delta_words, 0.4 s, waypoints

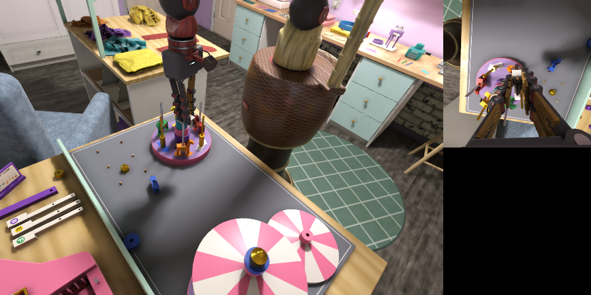R -49 401 530, 7 100 -5, -57 0 -82, 17. Camera 618, 8 70 71, 99 -12 0

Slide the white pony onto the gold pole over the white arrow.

R right 26 down 2 away 41 cw 43 close 7
